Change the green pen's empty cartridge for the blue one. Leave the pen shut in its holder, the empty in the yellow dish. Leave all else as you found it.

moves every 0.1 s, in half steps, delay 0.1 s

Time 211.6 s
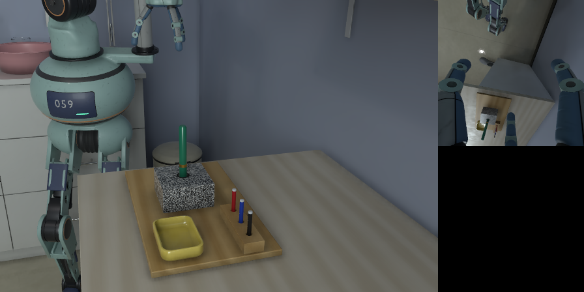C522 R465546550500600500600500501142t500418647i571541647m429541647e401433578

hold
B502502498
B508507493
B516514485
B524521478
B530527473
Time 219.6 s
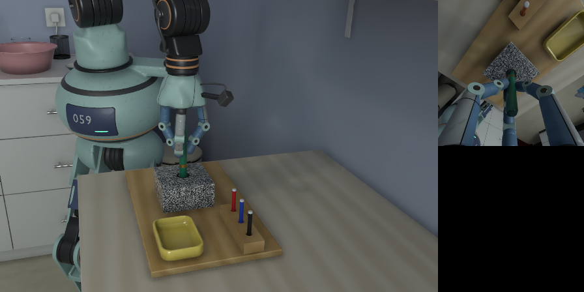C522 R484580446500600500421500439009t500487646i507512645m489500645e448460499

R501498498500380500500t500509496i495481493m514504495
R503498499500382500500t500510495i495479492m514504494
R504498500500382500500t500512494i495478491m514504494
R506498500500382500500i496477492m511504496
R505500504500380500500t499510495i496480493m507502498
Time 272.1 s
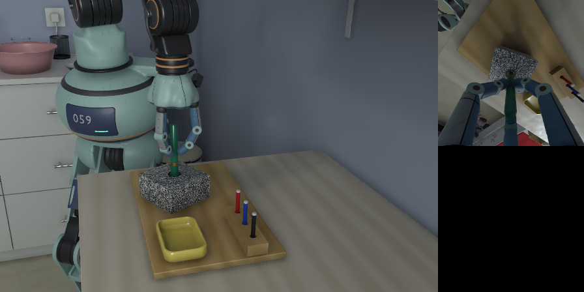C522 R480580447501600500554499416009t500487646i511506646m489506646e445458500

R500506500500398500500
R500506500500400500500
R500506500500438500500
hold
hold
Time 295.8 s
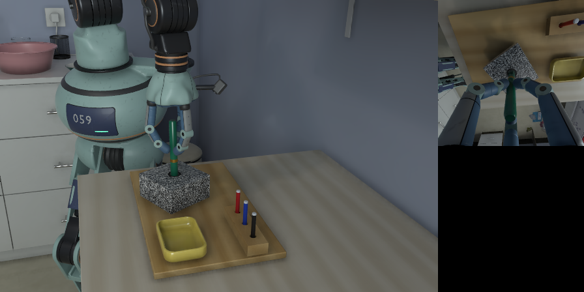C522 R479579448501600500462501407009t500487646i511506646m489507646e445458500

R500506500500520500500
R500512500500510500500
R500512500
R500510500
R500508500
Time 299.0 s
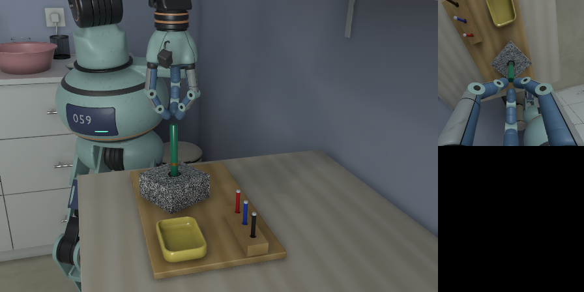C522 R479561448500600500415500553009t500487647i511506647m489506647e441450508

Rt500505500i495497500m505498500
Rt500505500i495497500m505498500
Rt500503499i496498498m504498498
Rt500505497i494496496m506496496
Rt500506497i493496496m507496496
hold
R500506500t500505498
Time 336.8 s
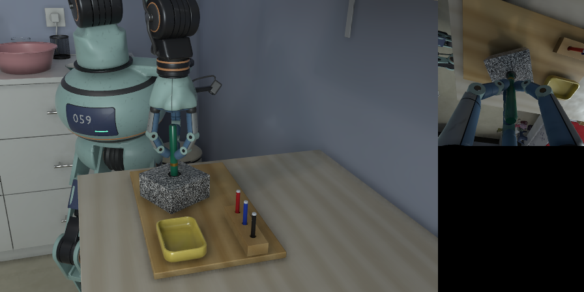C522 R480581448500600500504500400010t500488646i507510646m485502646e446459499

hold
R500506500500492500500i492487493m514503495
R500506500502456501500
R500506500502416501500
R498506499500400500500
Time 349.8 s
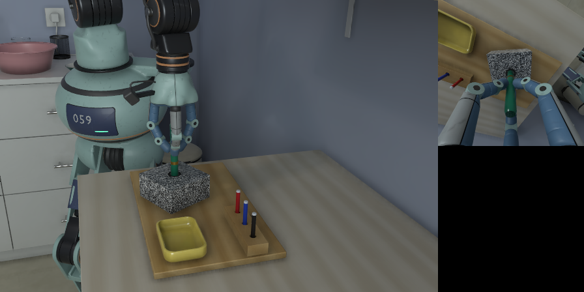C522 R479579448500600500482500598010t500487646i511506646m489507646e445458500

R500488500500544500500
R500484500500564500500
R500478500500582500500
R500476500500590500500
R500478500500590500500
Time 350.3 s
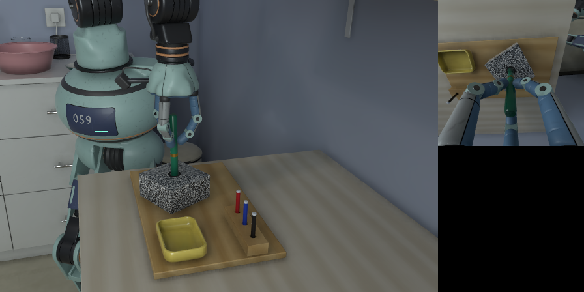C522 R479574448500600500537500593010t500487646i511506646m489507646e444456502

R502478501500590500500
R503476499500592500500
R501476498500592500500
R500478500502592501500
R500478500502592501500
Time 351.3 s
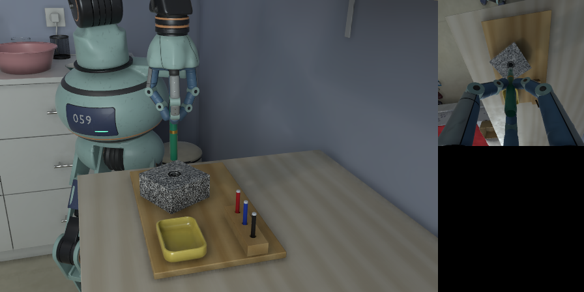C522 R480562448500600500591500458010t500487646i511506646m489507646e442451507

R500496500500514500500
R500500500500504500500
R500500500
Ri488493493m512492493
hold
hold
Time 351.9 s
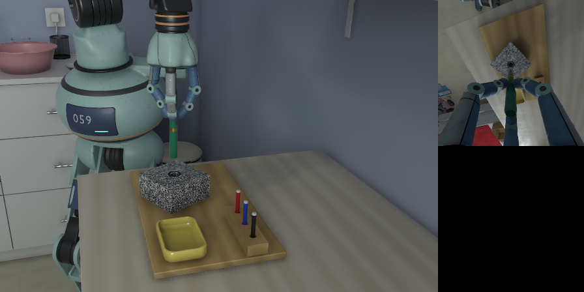C522 R479562448500600500586500449010t500487646i511506646m489507646e441451507

hold
R500502500500512500500t500507497i492495496m508494496
R500502500500528500500
R500504500500552500500m508494495
R500506500500574500500
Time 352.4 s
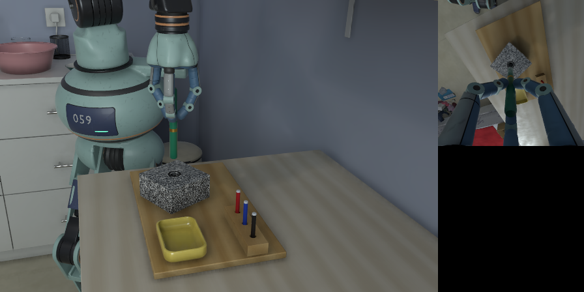C522 R480562448500600500581500441010t500486646i510507646m488507646e441451507

R500506500500588500500
R500506500500596500500t500509496i490493494m510494494
R500508500500598500500t500510495i489492493m512493493
R500508500500598500500
R500508500500598500500
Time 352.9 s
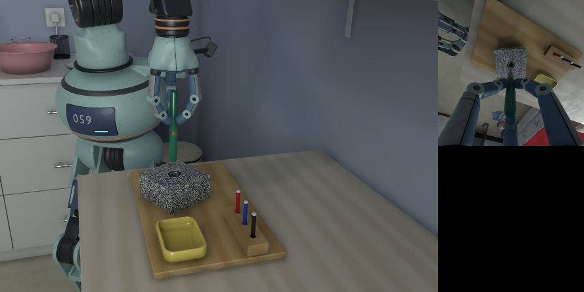C522 R480564448500600500511500401010t500486646i510506646m489506646e442451507

R500508500500600500500
R500508500500598500500
R499508502500592500500
R499506502500580500500
R500506500500560500500
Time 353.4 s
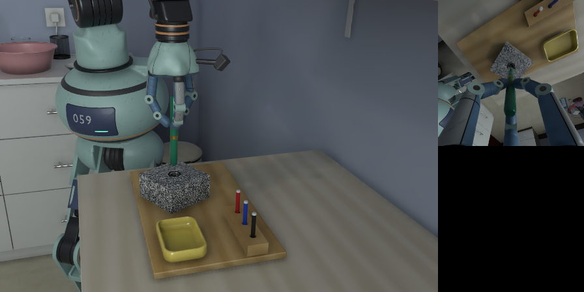C522 R480566448500600500428500430010t500486646i510506646m489507646e442452506

R500508500500538500500
R500512500500522500500
R500516500500516500500
R500518500500516500500
R500518500500516500500
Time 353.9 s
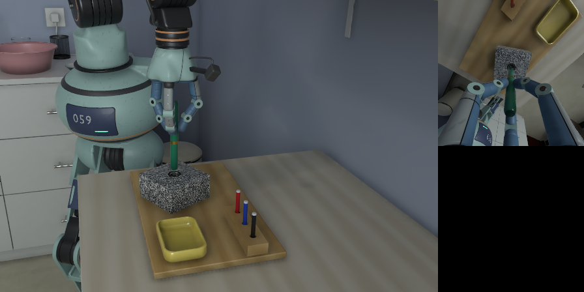C522 R480569448500600500408500460010t500486646i510506646m489507646e443453505

R500518500500514500500
R500522500500508500500
R499532502500504500500
R499538502
R499534502
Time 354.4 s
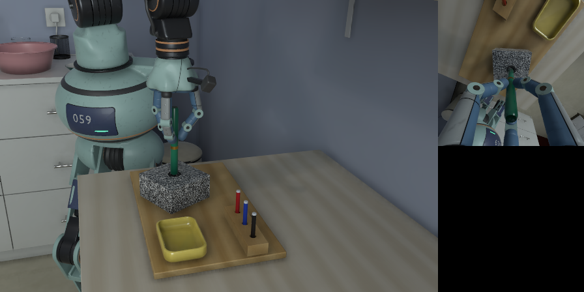C522 R480574447500600500405500470009t500487646i512505646m490506645e444455502

R499524502
Ri486494493m510493494
hold
R499512502
hold
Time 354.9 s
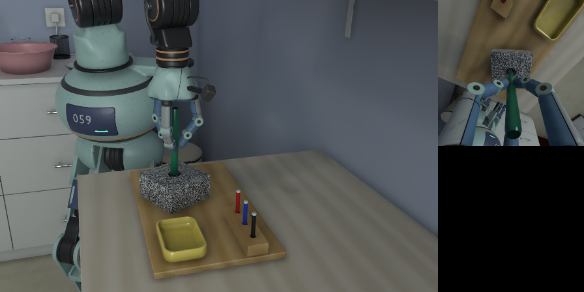C522 R480577447501600499405500470009t500487646i512506646m490506644e445457501

R499508502i486495493m509493495
R499502502
R499498502
R500494500i485494492
R501492498
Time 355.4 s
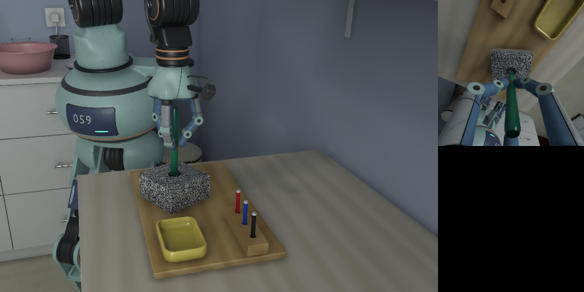C522 R479576448500600500405500470009t500487646i511506646m489506645e445456501

R501492496t501506497i490495495m507496497
hold
R501498498m508496496
Ri491495495
hold
hold
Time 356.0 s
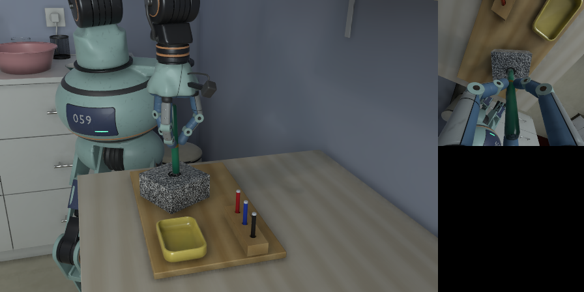C522 R480575447500600500405500470010t500487646i511507646m488506646e444456502

R497500501
R495500502m509497495
R495504502
R497506501
R500508500
R500510500
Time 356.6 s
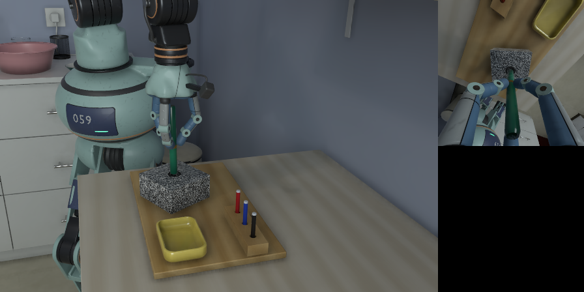C522 R479576447500600500405500470010t500487646i511507646m489507645e444456502

R500510500
R500508500
hold
hold
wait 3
R499508502
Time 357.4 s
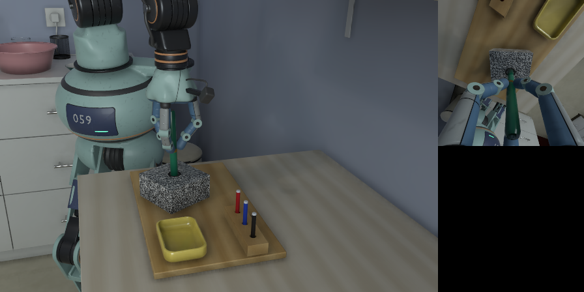C522 R479578447500600500405500470010t500487646i511507646m489507645e445457501

R499514502
R500518500
R502520501
R501518503
R499516502
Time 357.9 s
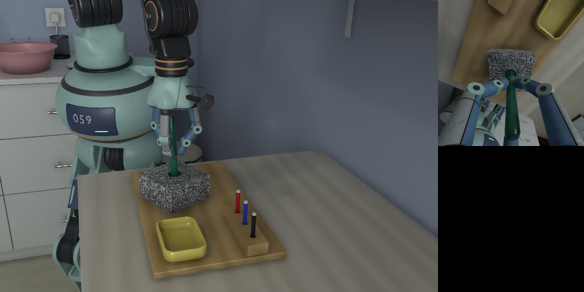C522 R479581447500600500405500470010t500487646i511507646m489507645e446459499

hold
R500504500i490494494m509497496
hold
hold
Rt501507497i489495494m510496496
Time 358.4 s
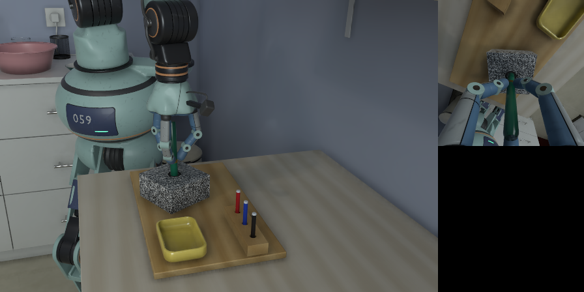C522 R479583448500600500405500470010t500487646i511506646m489507646e446460498

hold
Ri488494494m511496495
R500502500t501508496
R500506500
R500508500i487494493m511495494
R500508500
hold
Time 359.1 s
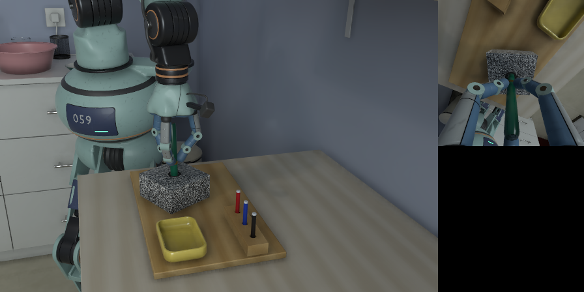C522 R479584448500600500405500470010t500487646i511507646m489507646e446460498

Rt501508496i486493492m512495494
Rt501509496i485493492
Rt501509496
Rt501509496
hold
hold
hold
R499506502
hold
R500508500
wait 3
R499510502
R499512502
R499514502
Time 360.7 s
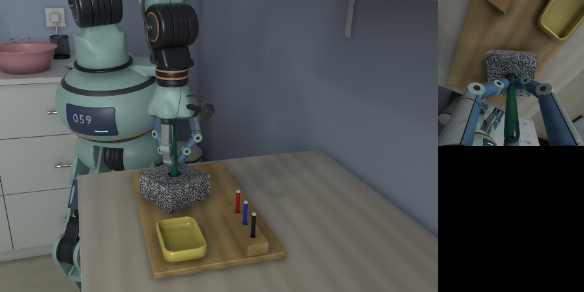C522 R479585448500600500405500470009t500488646i511507646m489507646e447461498

hold
R498514499
hold
R499514502
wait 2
R499506502t501510495i483492490m514492492
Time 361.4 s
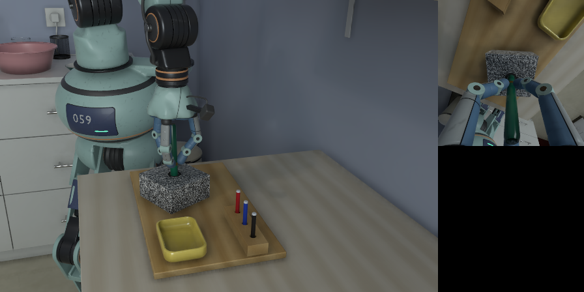C522 R479585447500600499405500470009t500488646i511507646m489507646e447461497

R499500502t501509496i485493492m513493493
R500500500t500503499i495497498m505498498
Rt500499500i501500500m499501500
Rt500497500i503502500m497502500
Rt500495500i504503500m496503500
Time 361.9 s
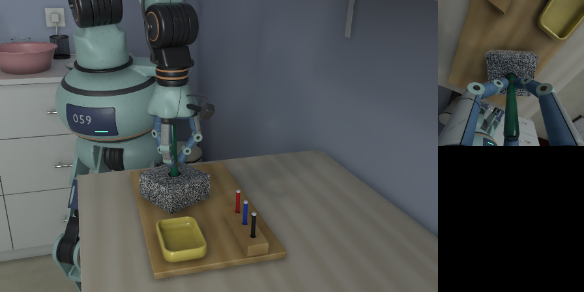C522 R479585448500600500405500470012t500486646i512507646m488508646e447461498

R500492500500508500500t500491500i508504500m492504500
R500478500500520500500t500493500m494503500
R502460501500538500500i504502500
R503446499500556500500
R501434498500570500500m499500501
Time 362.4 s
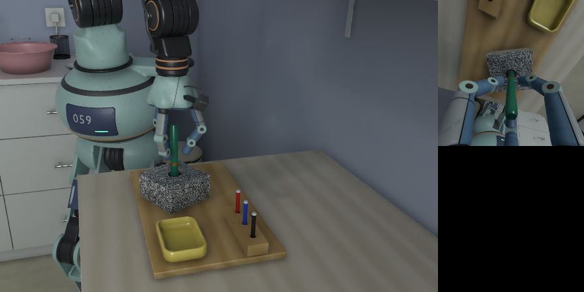C522 R479579448500600500400500491029t500477646i520512646m481512646e446458500

R500432500502576501500
R502438501502574501500
R503448499500566500500
R500462500500546500500t500500501
R500478500502528501500t500504501i497498501m505497500
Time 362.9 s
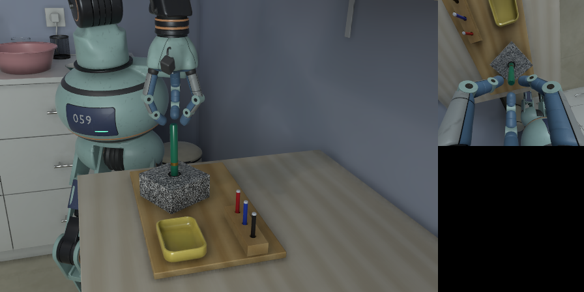C522 R480562448501600500415501553030t500477646i520512646m480512647e442451507

R500490500i497498500
Rt500506500i496497500m505497500
Rt500506500i495497500m505497500
Rt500506500m505497500
Rt500506500i495497500m505497500
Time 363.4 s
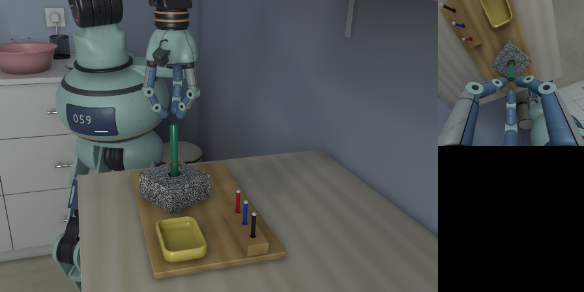C522 R479560448500600501420500560016t500485647i515509647m487508647e441450508

Rt500506500i495497500m505497500
Rt500506500i495497500m505497500
Rt500506499i495497499m505496499
Rt500505499i495497499m505497499
Ri495497499
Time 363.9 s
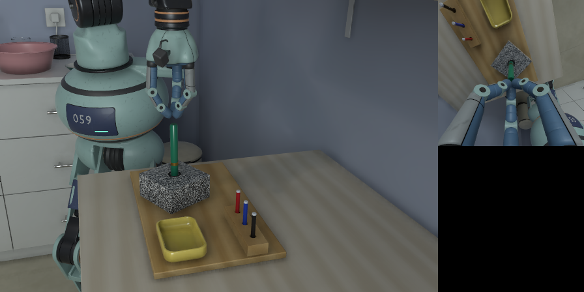C522 R479560448500600501420500560001t500493647i508505647m493504647e441450508

Rt500504498i496498498m505497497
Rt500505497i495497497m507496496
Ri495497497
Rt500505498
hold
R500506500
R500512500
R500516500
R501518498
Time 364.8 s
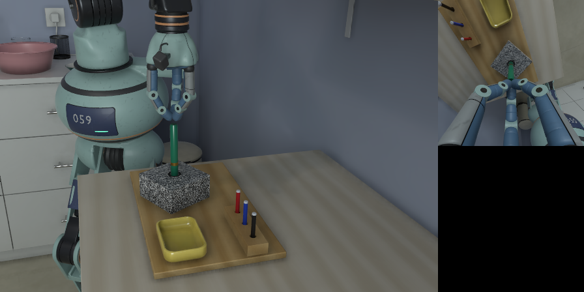C522 R479562448500600501420500560000t500494647i507504647m494504647e441451507

R500516500
R500514500
Rt500507497i492495496m509494495
Ri492495495
R500510500
Rt500507496
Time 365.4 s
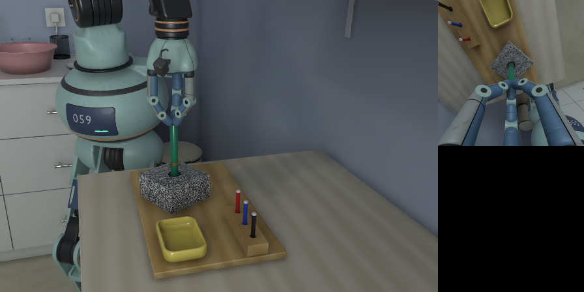C522 R480564447500600500420500560000t500494647i507504647m494504647e442452506

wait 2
R500514500
R500516500
R499520502t500507497
R499522502
R500522500
hold
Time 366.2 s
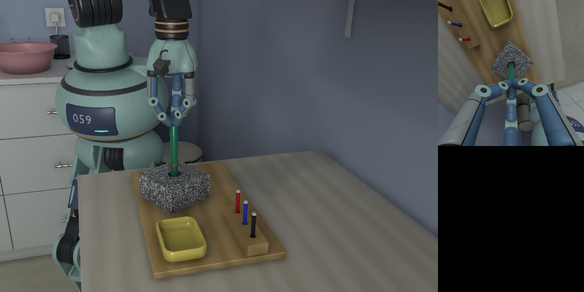C522 R480565447501600500420500560000t500494647i507504647m494504647e442452506

hold
R499524502
R499528502
R500532500
R498534499
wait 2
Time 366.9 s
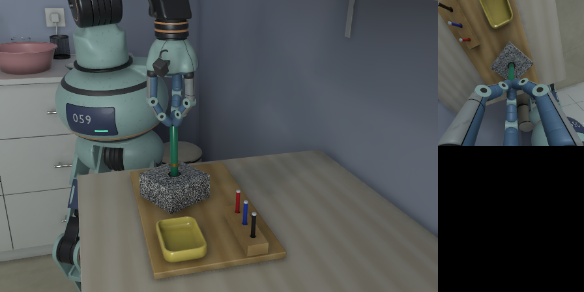C522 R479565447501600500420501560000t500494647i508505647m494505647e442452506

R499534502501500503500
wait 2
R500538500
R500540500
R499544502
R499546502
